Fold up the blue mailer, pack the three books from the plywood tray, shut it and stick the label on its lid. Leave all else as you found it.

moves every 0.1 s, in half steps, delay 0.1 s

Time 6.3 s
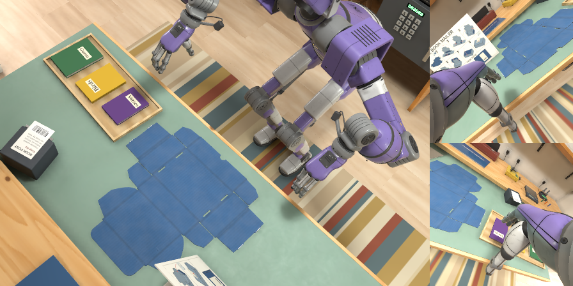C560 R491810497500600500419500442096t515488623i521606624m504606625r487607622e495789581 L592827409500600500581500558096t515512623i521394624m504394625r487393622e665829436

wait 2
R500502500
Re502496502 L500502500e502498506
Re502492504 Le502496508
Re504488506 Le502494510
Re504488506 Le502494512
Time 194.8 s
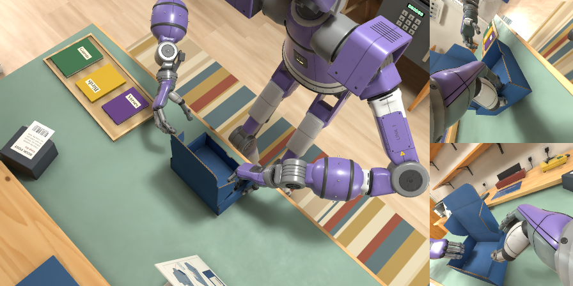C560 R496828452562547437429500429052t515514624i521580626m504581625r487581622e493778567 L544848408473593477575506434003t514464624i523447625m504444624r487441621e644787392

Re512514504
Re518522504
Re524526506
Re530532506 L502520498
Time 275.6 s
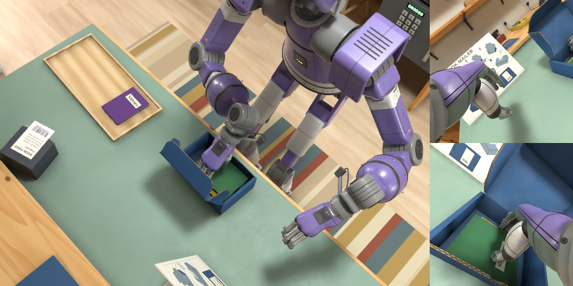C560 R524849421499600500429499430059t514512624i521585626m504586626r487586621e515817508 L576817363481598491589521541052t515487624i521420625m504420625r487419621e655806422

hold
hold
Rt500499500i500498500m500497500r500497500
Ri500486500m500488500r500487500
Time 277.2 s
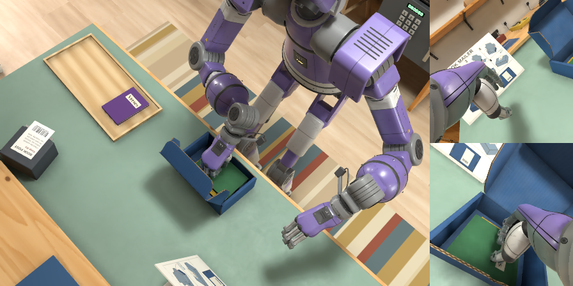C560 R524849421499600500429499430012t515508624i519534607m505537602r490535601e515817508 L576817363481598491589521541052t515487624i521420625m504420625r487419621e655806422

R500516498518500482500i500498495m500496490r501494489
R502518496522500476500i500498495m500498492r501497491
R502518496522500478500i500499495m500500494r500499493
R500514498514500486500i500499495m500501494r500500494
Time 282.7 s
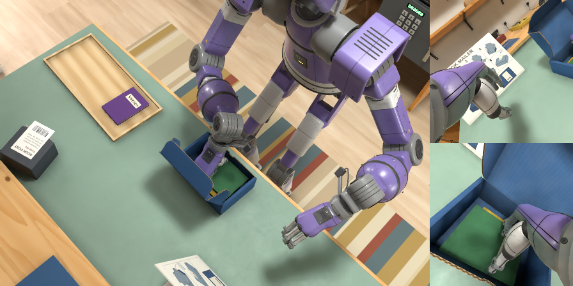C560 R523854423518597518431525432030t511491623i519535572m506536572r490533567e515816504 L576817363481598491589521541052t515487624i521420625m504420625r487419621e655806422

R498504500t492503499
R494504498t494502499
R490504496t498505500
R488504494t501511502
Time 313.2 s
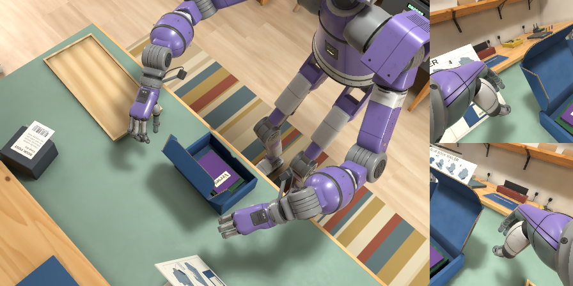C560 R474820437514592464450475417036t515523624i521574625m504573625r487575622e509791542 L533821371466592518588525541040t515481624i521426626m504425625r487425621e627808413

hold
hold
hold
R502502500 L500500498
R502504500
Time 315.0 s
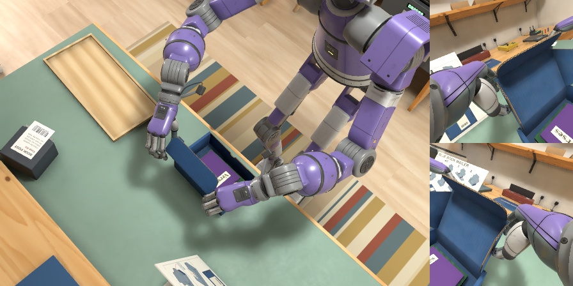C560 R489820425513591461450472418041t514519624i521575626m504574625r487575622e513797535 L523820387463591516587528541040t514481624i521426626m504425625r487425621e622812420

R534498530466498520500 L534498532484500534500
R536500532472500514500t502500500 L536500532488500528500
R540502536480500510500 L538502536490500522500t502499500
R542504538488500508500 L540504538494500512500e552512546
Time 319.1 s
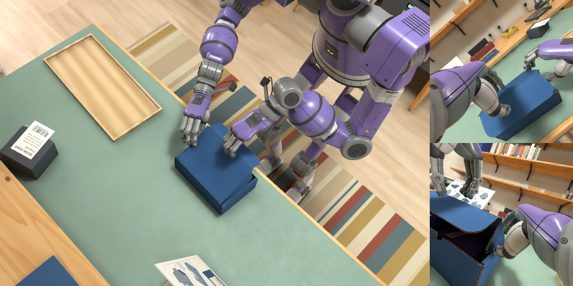C560 R509837443496574433460437434038t516525623i521579625m504577625r487573622e540810563 L536821432483598488581521555040t515481624i521426625m504425625r487425621e625820437

Ri500499500m500499500
hold
L500502498
R502512498 L500514500498500504500e516498488
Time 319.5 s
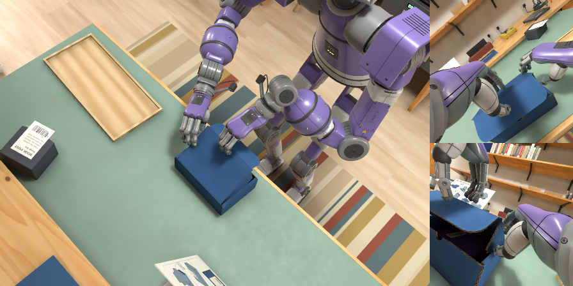C560 R509837443496574433460437434038t516525623i521580625m504577625r487573622e540810563 L534821434483598488581521555040t515481624i521426625m504425625r487425621e624819437

R502514498 L500526498496500506500e526500486
R502516498t499492501 L494530494e520500492
Rm500499500 L488526490502500500500
L482524484502500496500
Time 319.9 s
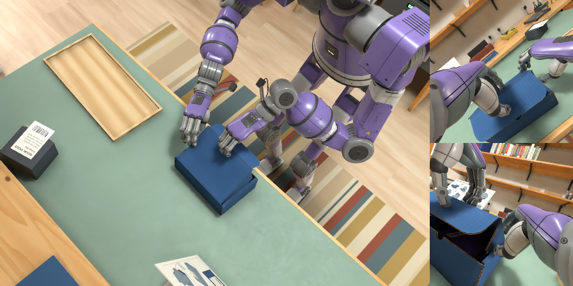C560 R509837444495574432460437434037t516526623i521580625m504577625r487573622e540810563 L534825434480597487581524554040t515481624i521426625m504425625r487425621e627819435

L480520480502500496500
L480518480500500500500m500499500r500502500
L482518482498500504500t500490499i499503500m500501500r500505500
Rt499492502i500498500m500498500 L492522490492500512500t500489499
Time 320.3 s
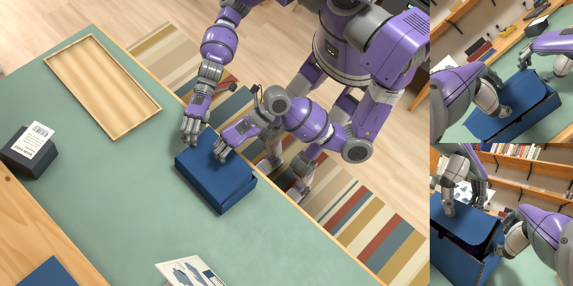C560 R509837444496574433460437433036t516527622i521580625m504577625r487573622e540810563 L530829431482598488581521554044t516485625i521426625m504425625r487425621e626819434

R500510498t499488502i500499500m500502500r500507500 L502522500488500518500
L508522508488500520500t503491499
Rt498484502i500501500m500503500 L510520510488500520500
Rt498481503 L512518510486500518500i500503499m500502500
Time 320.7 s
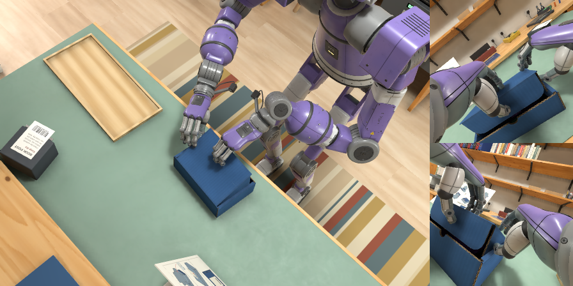C560 R509837443496574433460437433035t517528622i521578625m504578625r487578622e540810563 L530833430472594481578534553041t513482624i521426625m504425625r487430621e632820435

Rt497478503 L512514510488500518500t503494499m500501500
Rt497476502 L506510508492500512500t502494499i500505499m500502500r500501500
Rt497474501 L502506504t502495500i500504500
Rt497472501 Lt501497500i500503500
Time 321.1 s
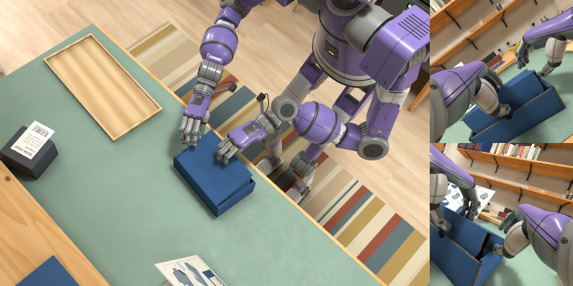C560 R509837443496573432460436434038t516526623i521579625m504579625r487580622e540810563 L532835431461588474573547549039t515480624i521426625m504425625r487430621e640821439

Rt497470500 Lt501498500i500502500m500501500
Rt497468500 Lr500501500
Rt497467499 Lt502498500i501501500
Rt497467499
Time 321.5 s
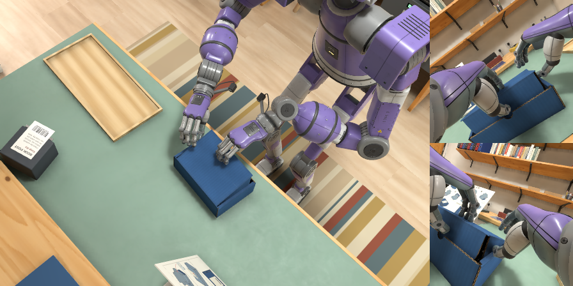C560 R509836443495573432460436434041t516523623i521579625m504579625r487580622e540810563 L532835431461588474573547549039t514481624i521427625m504426625r487430621e641821439

Rt497466498 Lt501498500
Rt497466498 L502498492506502492500t501498500i500501500
Rt497465497 L506494484514504480500e482490464
Rt497467497 L510492478518506474500t500499500e474486454
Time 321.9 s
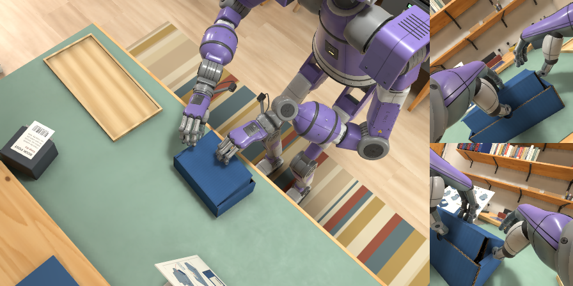C560 R509836443495573432460436434044t516520624i521579625m504579625r487580622e540810563 L532835431463589475575545550040t515481625i521426625m504426625r487431621e640821438

Rt497469497 L510492478518508472500
Rt498472497 L510496488518506472500t499499500i500501500
Rt498474498 L508500500518502472500t499501500i500499500r500494500
Rt498477498 L506504506518500470500
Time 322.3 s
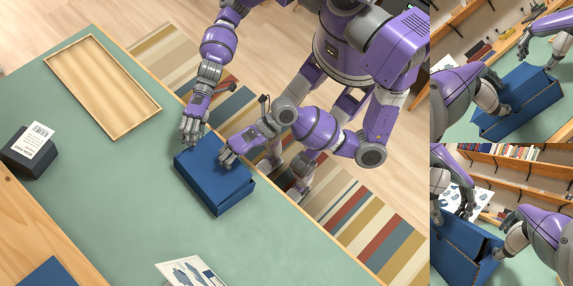C560 R509836443495573432460436434045t516520623i521579625m504579625r487580622e540810563 L535834428480597488583523550039t515480625i521426626m504425625r487431621e634818430

Rt498478499 L506508506518500470500t500501500m500501500
Rt499481499 L508512508518500472500
Rt499483500 L508518508516500474500
Rt499483500 L506522506512500480500
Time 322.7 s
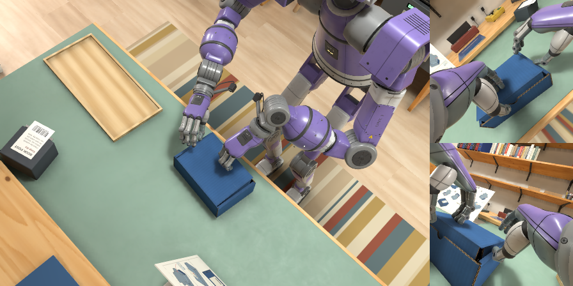C560 R509836443495573432460436434043t516521622i521579625m504579625r487580622e540810563 L537836430501600501586498551040t515481625i521425626m504425625r487425621e626817429

L502522504506500488500i499501500
L500516502502500494500
hold
Li500501500
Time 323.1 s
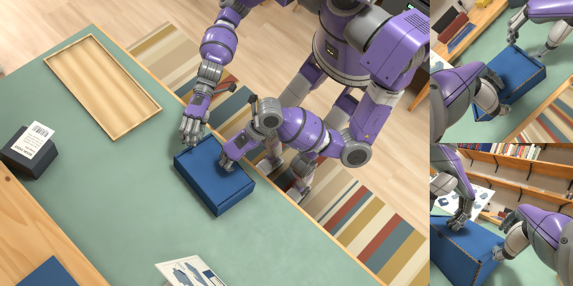C560 R509837443496574432460437434043t516521621i521579625m504579625r487580622e540810563 L539840431511599507585487551040t515481625i521425625m504426625r487425621e623817429

hold
L502500498
R504506502 L502478500
R504494502 L500450500i500501500
R500484506506504498500 L498434500
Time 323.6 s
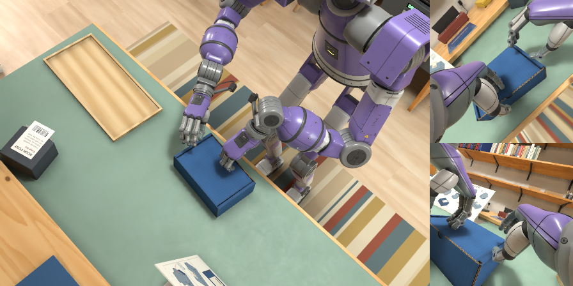C560 R509836443496574433460437433046t516518621i521579625m504579625r487580622e540810563 L539836431511599507585487551039t515481625i521426625m504426625r487425621e622817429

R494476512514508498500 L498432500i500499500e464478474
R492466516520510498500 L500452500i500499500e476480472
R488460520524512498500t500506502
R488462522528512498500t500510502 L500498500
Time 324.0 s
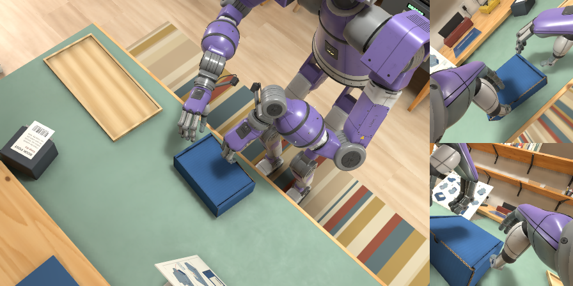C560 R508831446493581442455445429060t515504622i521579625m504579625r487580622e541810564 L539825431511599507585487551040t515481625i521426625m504426625r487425621e616813425

R488464522528512498500t500510502
R490476514518508498500t500505501
R496490506
hold
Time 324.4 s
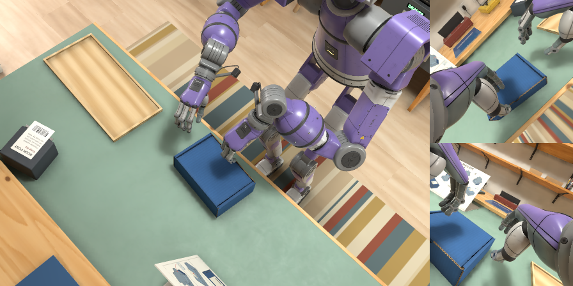C560 R506825450491589455449458425050t515514624i521579625m504579625r487580622e538809562 L539825431512599507585487551040t515481625i521426625m504426625r487425621e616813425

hold
R482482524504504504500t500501500i500498500m500498500r500498500 L532496470498502504500t500501500i500499500m500499500r500499500
R462464548508508506500t500507500i500493500m500493500r500492500 L562492440496506510500t500506500i500494500m500494500r500494500
R456454560510510506500t500512500i500488500m500488500r500488500 L578490424494506512500
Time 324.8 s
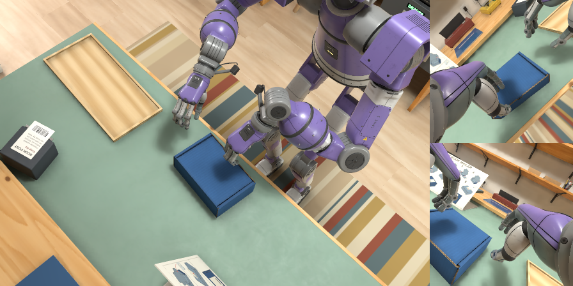C560 R503822454489590457448458425049t515515624i521578625m504578625r487579622e537808563 L543824426509599505586489550041t515481625i521425625m504425625r487425621e619813423

R458456560510510506500t500511500i500488500m500488500r500487500 L576490426494506512500
R454456560510510506500t500509500i500494500m500495500r500494500 L576490426494506510500
R454458560510510506500t500503500i500496500m500496500r500496500 L576492426494506510500
R456458558510510506500t500503500e478442544 L576492426494506512500
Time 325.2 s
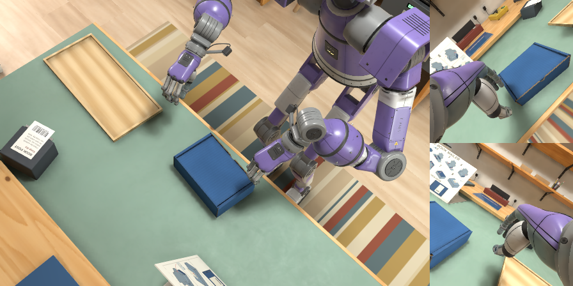C560 R493813467482592465445461426025t515527624i521566626m504566625r487566622e531798572 L558822410501600501589499546051t515486625i521420625m504420625r487419621e642811416

R458458554508510508500t500503499i500496499e480442540 L578492426494506512500
R474472534t501512497i500492498m500496499e490464524 L576492426494506512500
R490492512502502502500t500501500i499500500m501500500 L576492426494506512500
R498500502502500500500i500502501m500501500 L576490426494506512500
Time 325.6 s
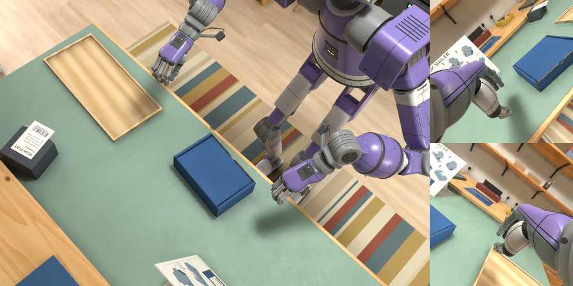C560 R486806477477592470442462428013t516534623i521560624m504563625r487565622e528788580 L574820394491600497590509542051t515486625i521420625m504420625r487419621e667801414

Ri500504501 L576490426494506510500
L576490424494506512500e568460530
L572490428494504512500e550474532
L546494456496502506500
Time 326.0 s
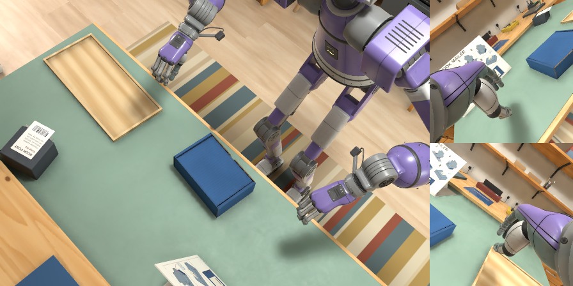C560 R486806477477593470442462427020t515530624i521564625m504565625r487565622e528787581 L590818378482598494591519537051t515486625i521420625m504420625r487419621e686790418

L516498484
hold
hold
hold
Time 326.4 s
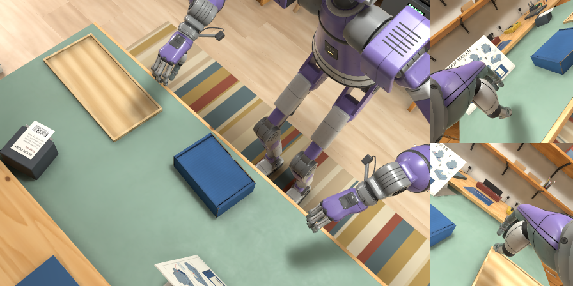C560 R486806477477593470442462427020t515530624i521564625m504565625r487565622e528788581 L593817374481598492591521536051t515486625i521420625m504420625r487419621e689788420

hold
hold
L500502502
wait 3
B502498500
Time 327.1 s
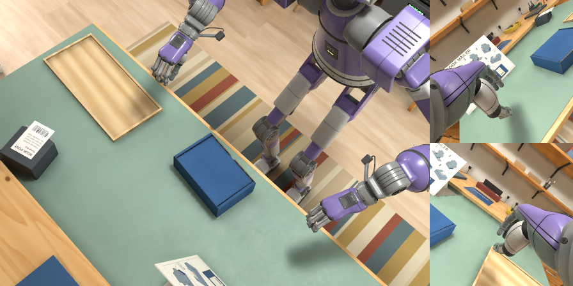C560 R486806477477593471442462427020t515530624i521564625m504565625r487565622e528788580 L594817374481598492591521536051t515486625i521420625m504420625r487419621e689788420

B505494501
B510488502
R498502500 B516482503
B521476504
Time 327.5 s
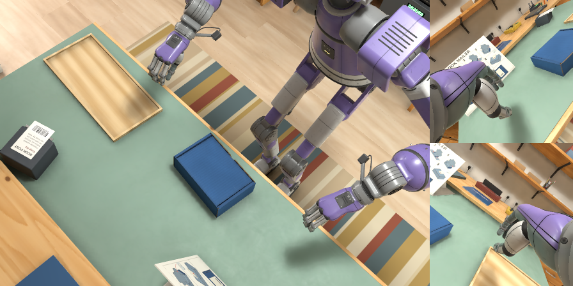C560 R482806477477593470443462427020t515530624i521564625m504565625r487565622e524788581 L590817375481598492591521536051t515486625i521420625m504420625r487419621e686788421

B525471505
B527468505
B529466506
B530465506
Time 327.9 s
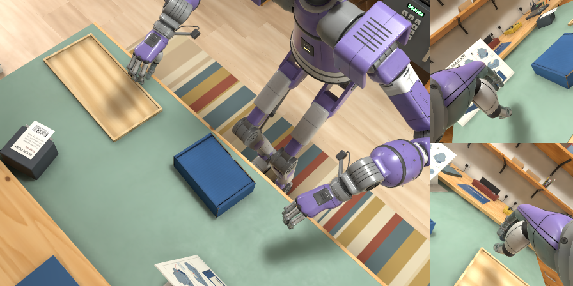C560 R466806477477593470444462426020t515530624i521564625m504565625r487565622e508788581 L575817377481598492590521538051t515486625i521420625m504420625r487419621e672788424

B531465506
B530466506
B528468505
R500500500 B524472505
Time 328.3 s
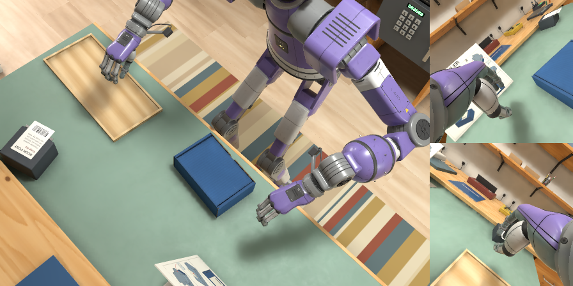C560 R447806477478593470445463425020t515530624i521564625m504565625r487565622e487788582 L558817378481598492590520539051t515486625i521420625m504420625r487419621e654788427

B520476504
B515482503
B511488502
B506494501
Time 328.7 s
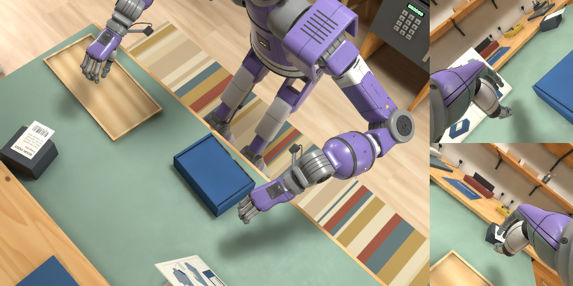C560 R435806477478593469446463425020t515530624i521564625m504565625r487565622e473788582 L547817380481598491589520540051t515486625i521420625m504420625r487419621e641788430

L502500500
hold
hold
hold
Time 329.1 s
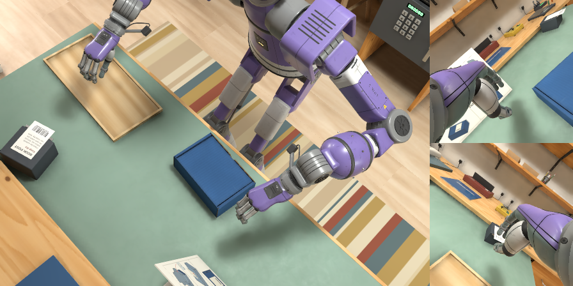C560 R434806477478593469446462425020t515530624i521564625m504565625r487565622e471788582 L546817380481598492589521540051t515486625i521420625m504420625r487419621e640788430

hold
hold
R494500496498500500500
R484502488492500502500
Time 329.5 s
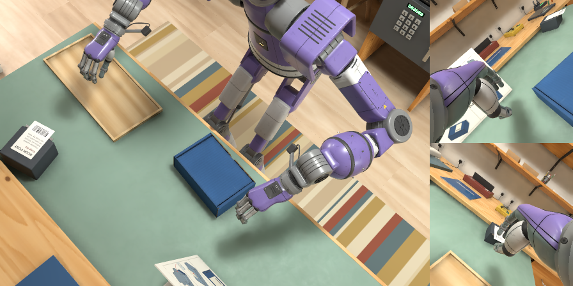C560 R434806476478593469446462425020t515530624i521564625m504565625r487565622e471788582 L546817380481598492589521540051t515486625i521420625m504420625r487419621e640788430

R468504480486498504500e500508492
R454504472480498506500e498508490
R444504468474498508500e498512486
R436508468470496512500e500518482
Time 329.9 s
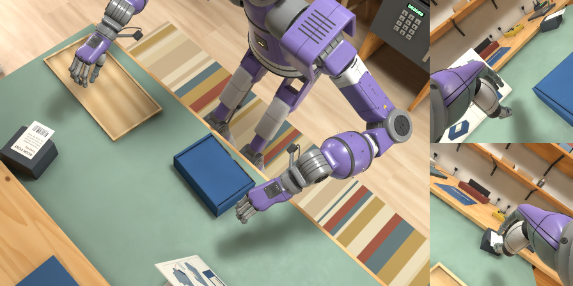C560 R426806471476588459448453429020t515530624i521564625m504565625r487565622e470789580 L546817380481598491589521540051t515486625i521420625m504420625r487419621e639788430

R430510470468496516500e500522478
R430512474468496518500e500522474
R436514480470496520500e500522472
R442516484470496520500e498522472
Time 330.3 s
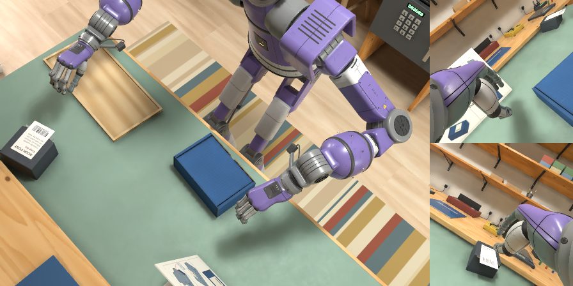C560 R411808465468573440457432440020t515530624i521564625m504565625r487565622e470793576 L546817380481598491589521540051t515486625i521420625m504420625r487419621e639788430

R452516490472496520500
R464514494476496520500
R474512498480496520500
R482512500486496516500
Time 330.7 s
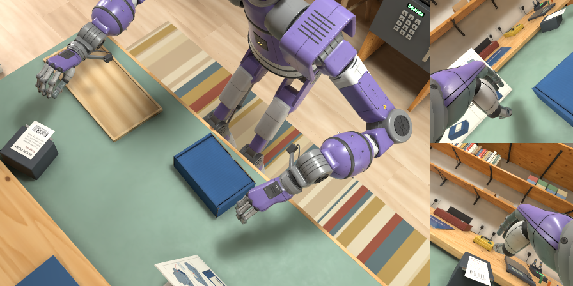C560 R402811462461555426470417453020t515530624i521564625m504565625r487565622e469796570 L546817380481598492589521540051t515486625i521420625m504420625r487419621e640788430

R488510502490498512500
R494506502494498506500
R498502500496500502500
hold
